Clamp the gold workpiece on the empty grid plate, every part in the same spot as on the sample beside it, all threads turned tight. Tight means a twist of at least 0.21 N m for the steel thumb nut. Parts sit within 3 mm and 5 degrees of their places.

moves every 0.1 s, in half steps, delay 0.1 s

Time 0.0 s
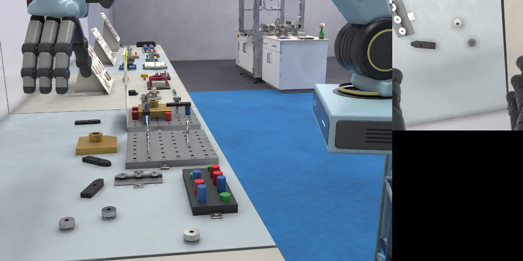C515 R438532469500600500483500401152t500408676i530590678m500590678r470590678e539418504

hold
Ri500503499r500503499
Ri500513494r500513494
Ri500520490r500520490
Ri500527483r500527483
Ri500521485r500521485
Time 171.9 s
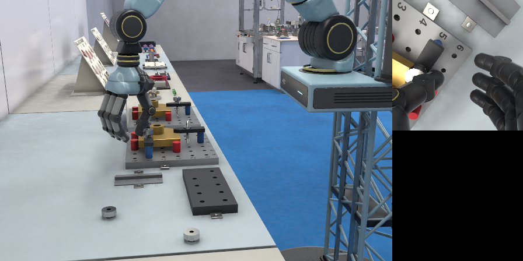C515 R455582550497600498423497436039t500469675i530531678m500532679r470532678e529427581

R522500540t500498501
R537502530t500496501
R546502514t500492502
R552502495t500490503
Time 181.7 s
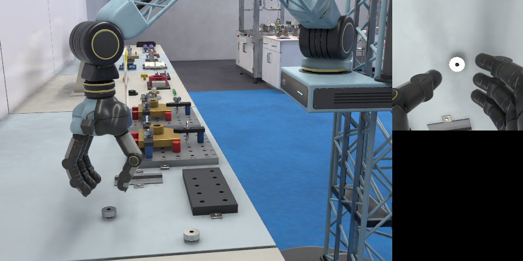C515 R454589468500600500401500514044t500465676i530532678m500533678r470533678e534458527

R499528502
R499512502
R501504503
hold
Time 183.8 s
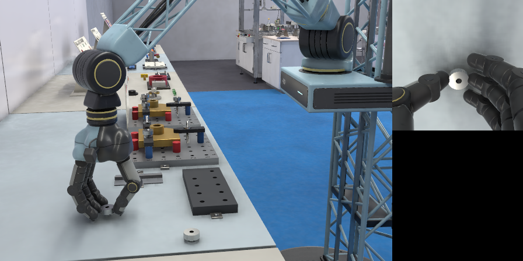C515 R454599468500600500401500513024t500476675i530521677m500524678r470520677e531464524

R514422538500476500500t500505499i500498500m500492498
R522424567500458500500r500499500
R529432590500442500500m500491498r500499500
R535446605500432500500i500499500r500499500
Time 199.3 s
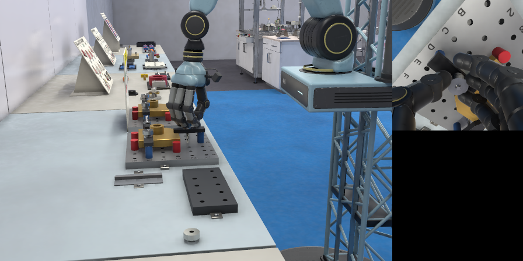C515 R496584580494600494428492432018t500480675i530502674m500521678r470510678e552411595

R493500496500578500500t500521491m500483494
R492500498502574501500m500484494r500486494
R491500500502570501500
R493500501500568500500
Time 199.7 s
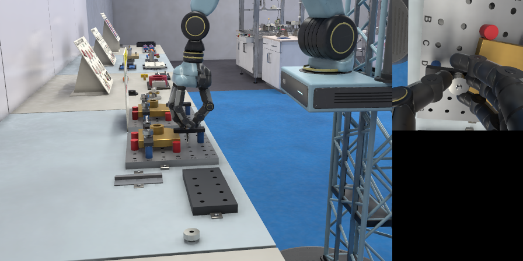C515 R496584579492600498402492481017t500480674i530498672m500521678r470510678e554412585

R492500503500568500500
R494500504500570500500r500482492
R496500507500570500500e510512445
R499500511500568500500m500488495r500478490e510514445
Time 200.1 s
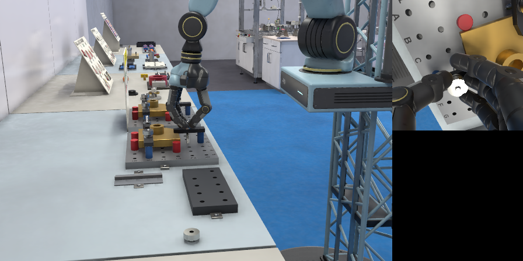C515 R494584578492600502405492530014t500481674i530498672m500518678r470514679e556413576

R498502508503568499500e507514450
R496502507503568499500m500485495r500483492e505516453
R496500507500568500500e505516451
R498502508500570500500e503518450
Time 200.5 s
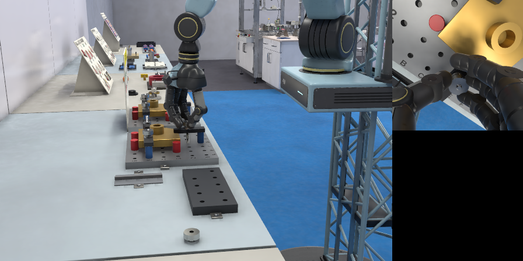C515 R493584579494600506430492571017t500480675i530498672m500521678r470511678e558416565

R500502509501564498500
R505502507501540498500t500520491m500488495r500479490
hold
hold
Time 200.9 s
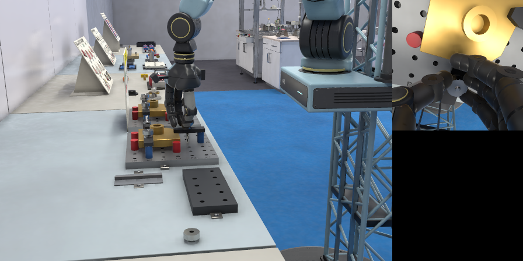C515 R491584580497600508463492593014t500481675i530498672m500518678r470514679e558419557

R510502503t500519492m500488496r500481492
R510500503t500509497m500494498r500489496
Rt500499500m500499500r500499500
Ri500501500m500500499r500501500
R507500504m500500499
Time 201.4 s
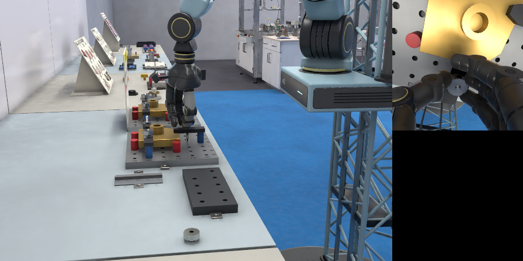C515 R492583580497600508465491593017t500480675i530498672m500520678r470514679e558419557

Rt500500499i500502500
R504496502t500499500i500503501m500500499r500502500
R504482502t500495500i500508502m500504500r500506500
R504468496t500490500i500518503m500508500r500512499
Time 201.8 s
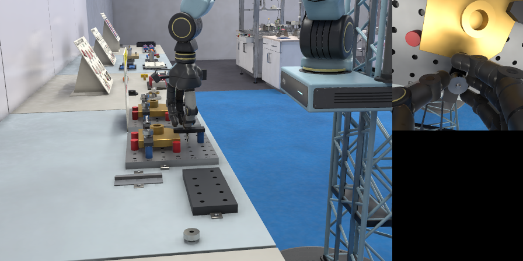C515 R492583580497600508465491593022t500477675i530500673m500522678r470516679e559419557

R503460472500496500500t500485500i500524504m500511500r500514499
R502460443500490500500t500488500i500524503m500509500r500512499
R503472410498486499500t500494500i500516502m500504500r500507500
R505486388498484499500t500499500i500509501
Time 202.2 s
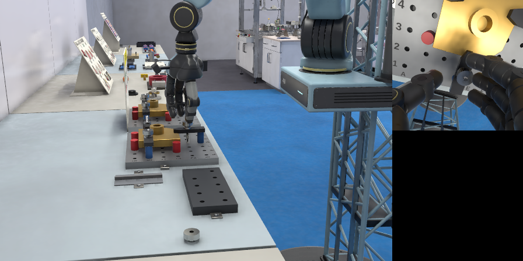C515 R493575574497600508462492592044t500465675i530523677m500533678r470529678e567416558

R505496375499482497500t500502501m500499500
R506500373498482499500e523518454
R507500374496482498500e520518456
R506500376496482498500t500501500e513518460
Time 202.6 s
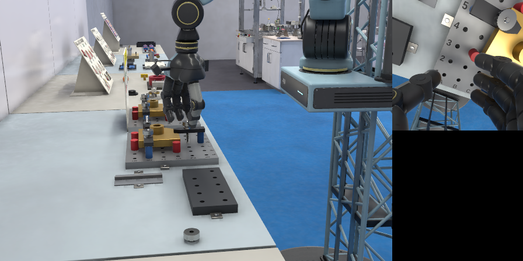C515 R494574548497600507451492587045t500464676i530532678m500533678r470532678e573418549

R505500375496482498500e511520461
R506500373496482498500e509524460
R505500375496482498500e507526459
R505500375496482498500e505528458
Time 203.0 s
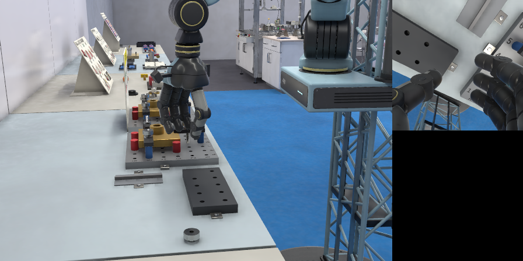C515 R495574521497600505439494579044t500465676i530532678m500533678r470532678e576423540

R505500375496482498500e503530459
R505500375496482500500e501532458
R505502375496482500500e499536457
R505506375496482498500e496540455
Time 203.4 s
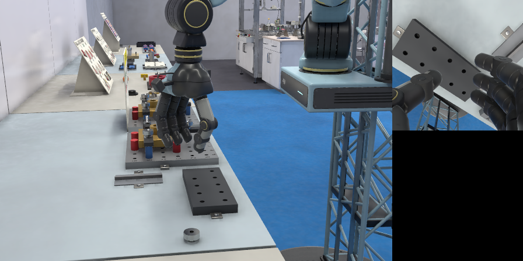C515 R496574493498600503429496570044t500465676i530532678m500533678r470532678e578430530

R504512377496482498500e491546451
R506518377496484498500e489552450
R505526379496484498500e485560450
R505538384496484498500e481566448
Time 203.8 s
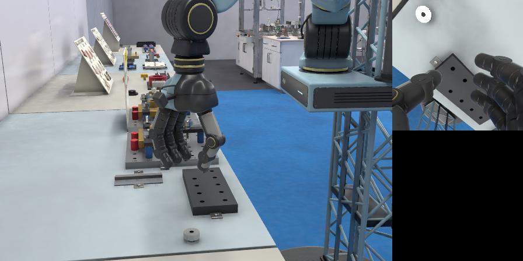C515 R497576466499600502420498561044t500465676i530532678m500533678r470532678e576440519

R502552403496486498500e479566452
R502564425496488498500e479564458
R498558459
R499546484
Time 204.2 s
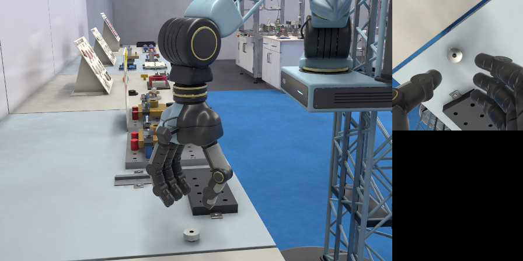C515 R498587444501600502414500552044t500465676i530532678m500533678r470532678e572456507

R498528499
R499518502497500501500
hold
hold
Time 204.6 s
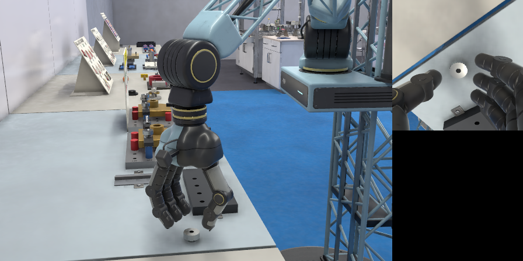C515 R498594442501600501414500551044t500465676i530532678m500533678r470532678e570460505

hold
hold
R497504501t500502500i500499500m500498500r500498500
R495512502499500502500t500506500i500496500m500495500r500495500
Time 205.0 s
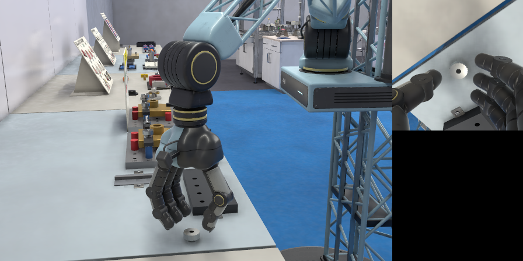C515 R498595442500600500414500551044t500465676i530532678m500533678r470532678e570460505

R495526502t500509500i500492500m500492500r500492500
R499534502t500511500i500490500m500490500r500490500
R500528500t500505500i500496500m500495500r500495500
R500514500i500496500m500495500r500495500
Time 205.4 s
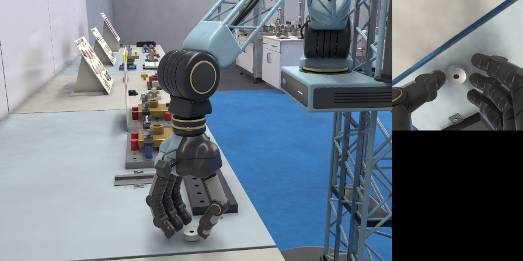C515 R497600442500600500414500551029t500473676i530525678m500525678r470525678e569463504

R500504500t500502499i500501500m500499500r500500499
Rt500505498i500499499m500498499r500499499
Rt500508497i500498499m500497498r500498499
R499498502m500496499
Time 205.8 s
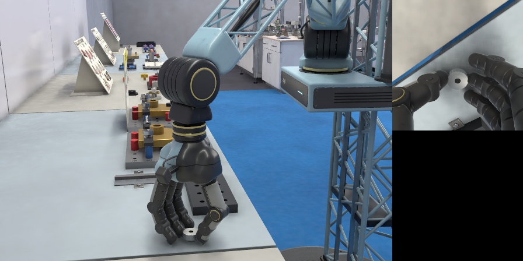C515 R497601442500600500414500551025t500475676i530523677m500524678r470521677e569464503

R498480504500498500500m500495499
R498458508500496500500m500493499
R495432524500486500500t500504499i500499500m500492498r500499500
R490418546500472500500
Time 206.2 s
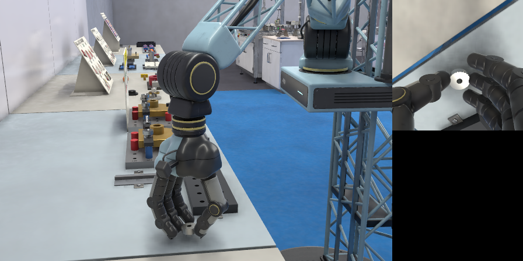C515 R497597443500600500413500550024t500478675i530521677m500526679r470520677e569461505

R483420579500456500500i500499500e494420562
R478432603500442500500r500499500e486418573
R474448614502432501500
R471462620502428501500
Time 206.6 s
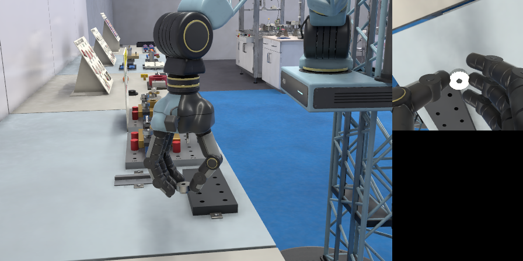C515 R494581458499600499402499521024t500478675i530520677m500525679r470519677e568444518

R471472624502426501500
R470478626502426501500
R471484624502428501500
R471488620502430501500
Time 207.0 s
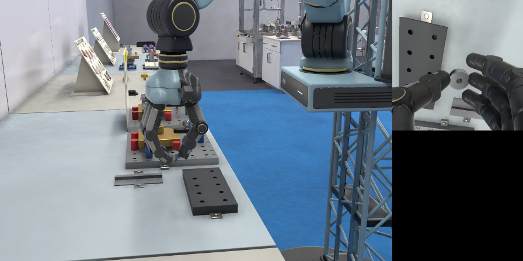C515 R488575485498600499406498466024t500478675i530520677m500525679r470518677e561430537

R472492618502430501500
R473494616500432500500e471472575
R475496613500434500500
R475498608502436501500
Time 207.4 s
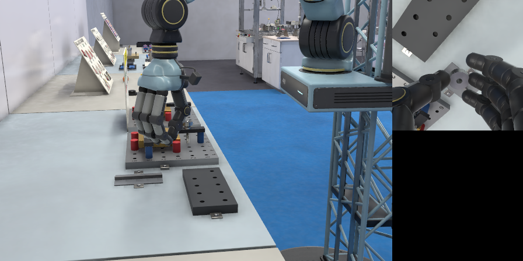C515 R482573511498600498436497423024t500478675i530520677m500525679r470518677e554422555

R476500606502438501500
R475498604500440500500i500499500m500491497
R476498602500440500500
R476500602500440500500
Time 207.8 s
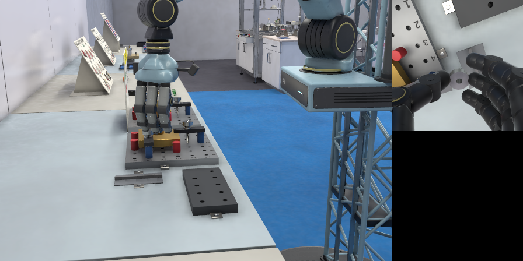C515 R476573533499600497478497402024t500478675i530520677m500525678r470518677e548418571

R476500602500442500500
R476500602501442498500
R477500600501440498500
R474500601500440500500e485500557
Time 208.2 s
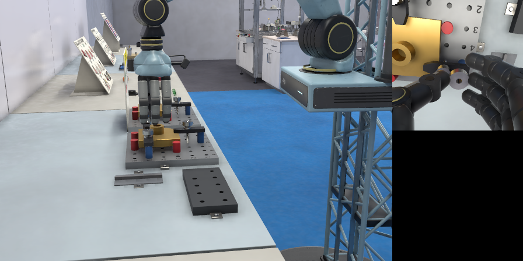C515 R471573556501600496523496403024t500477675i530519677m500525678r470518677e543417586

R475500604500440500500
R475500604502438501500
R474500606500438500500
R477500605500438500500
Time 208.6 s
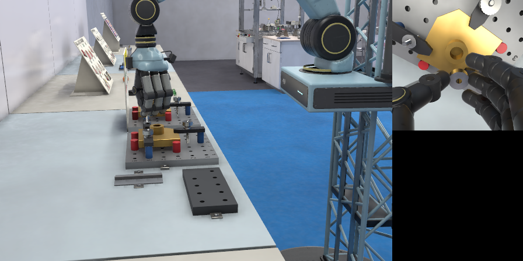C515 R466573578502600497564496423024t500477675i530519677m500525678r470518677e540417600

R479506590500446500500
R486516560500464500500
R492520530502482501500
R497518510502494501500
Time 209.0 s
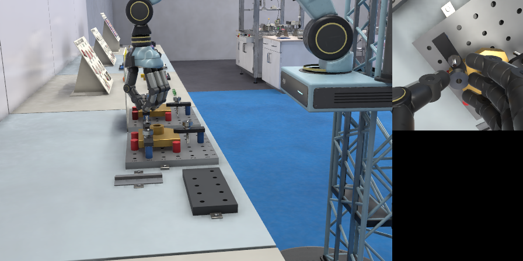C515 R462574597504600497588495453024t500477675i530519677m500525678r470518677e536419612

R501512503
R500506500
hold
hold
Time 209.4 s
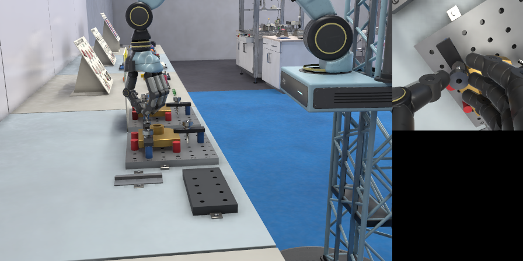C515 R461577598504600498590496456024t500477675i530519677m500525678r470518677e534421613

hold
R501500503t500506499i500499500m500490497r500499500
R503500504t500511497i500496499m500488496r500496499
R503504504498498499500t500513496m500487496
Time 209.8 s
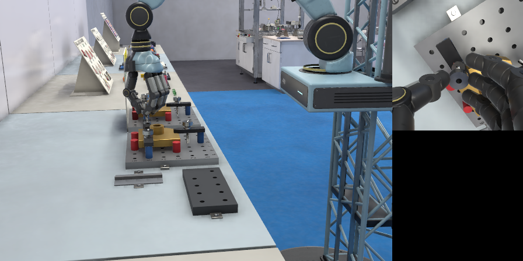C515 R462577598504600498590496456024t500477675i530518677m500524678r470518677e534421613

R502510501i500496499m500486496r500496499
R500520500500500500500t500509497i500498500m500487496
R500524500500508500500t500506498i500501500m500488496r500500501
R502518501500542500500t500504499i500502501m500489497r500502501
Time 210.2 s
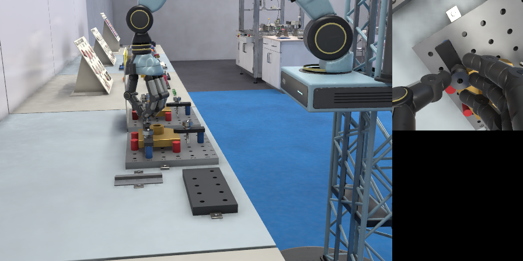C515 R462580598504600497590495456023t500479675i530515676m500525679r470514676e533422613

R504506502500578500500t500503500i500503501m500490497r500503501e504496466
R504498502500596500500t500503499i500503501m500491497
R502500501500600500500t500503499m500492498r500503500
R502500501500600500500t500502499i500502500m500493498
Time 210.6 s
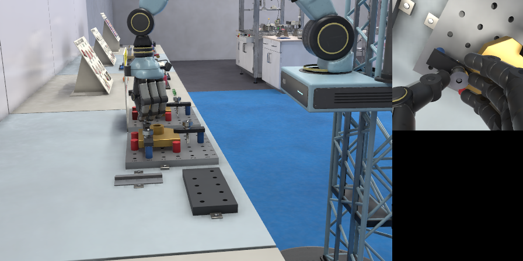C515 R462582599502600496550495414024t500478676i530518677m500525678r470516677e532422608

R503500499500600500500i500502501m500494499
R503500499500600500500t500502499m500492498e508496453
R503500499501600498500t500505498i500499500m500491497r500499500
R503500499503596499500t500506498m500490497
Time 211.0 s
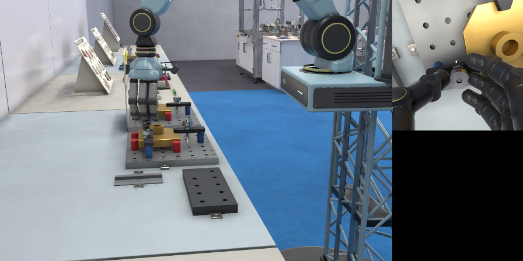C515 R463582598499600495477495403024t500478676i530520678m500525679r470518677e534421599

R501500498504592497500
R501500498504592496500r500499500
R499500497503592495500
R500500500502564496500t500505499e499510457
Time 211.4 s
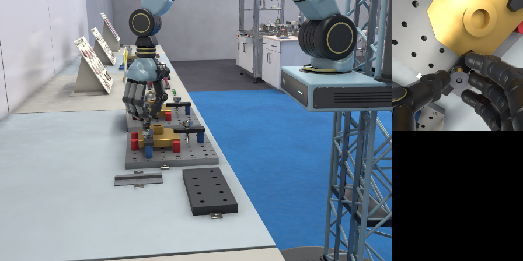C515 R463582598499600499419499441023t500478676i530518677m500525678r470517677e535422588

R500500500503526499500
Rt500505499m500492498
R501500503500500500500t500504499r500501500
Ri500501500m500493498
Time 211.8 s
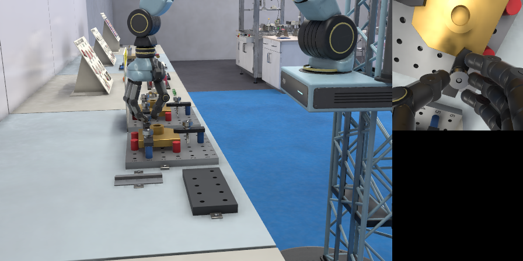C515 R463582598500600500409500459023t500478676i530518677m500524678r470517677e535423582

Rt500503499m500494498
R496500498499500502500t500501499m500497499
R490500497497500505500t500499500i500499500m500499500r500499500
R487502496497500505500i500501500m500501500r500501500
R484502492t500501500m500502500
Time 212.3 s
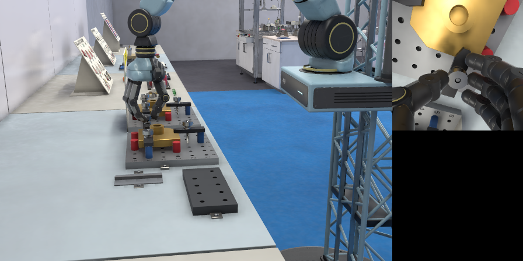C515 R462582598498600499409498459025t500475676i530519677m500524678r470517677e535422583

R486502479t500502499i500502500m500503500
R489504463t500503499i500502500m500503500r500502500
R482504455t500502498i500506500m500506500r500507500
R469502460t500500498i500510501m500508500r500511501
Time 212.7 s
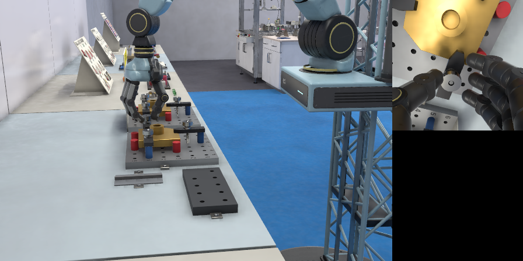C515 R461582594498600498409497459036t500467678i530520677m500526678r470519677e535423582

R455500478i500509501r500511501
R451500495t500501498m500502500
R454500515t500502498i500503500m500499500
R463500538
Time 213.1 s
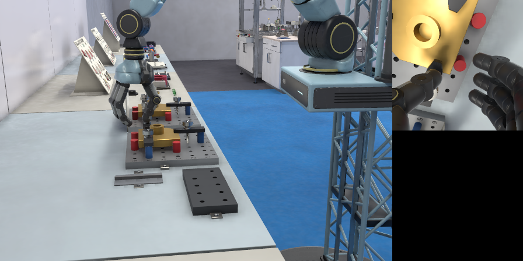C515 R453582588497600498409497460044t500466676i530530678m500533678r470530678e531426579

R485500548
R509502549
R529502539t500496501
R542502523t500494502
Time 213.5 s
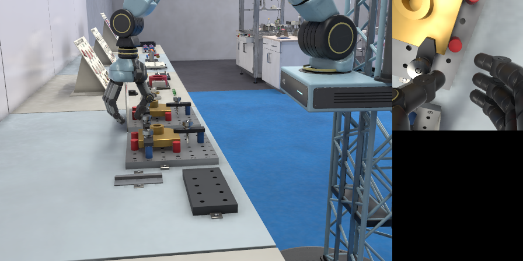C515 R449582597497600498409497460037t500471673i530531678m500532678r470531678e528427583

R548502502t500491503
R548502484t500490503
R539502463t500491503e521490479
R520500452t500495501
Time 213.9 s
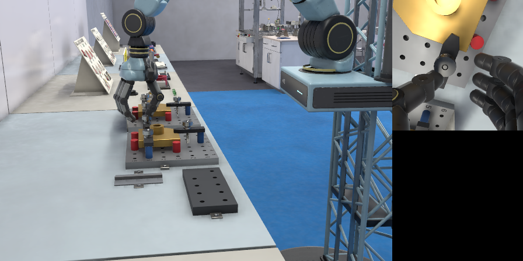C515 R458582600497600498409496459043t500466675i530531678m500532678r470531678e533424585

R498500454t500499501
R480500463t500501500
R466500474t500504499
R455502487t500506499
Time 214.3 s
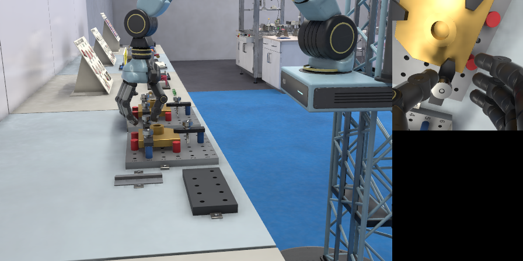C515 R458582590497600498409496459049t500460677i530531678m500532678r470531678e534424580

R453500508t500507499
R459500529t500506499
R477500546t500504499
R501502552
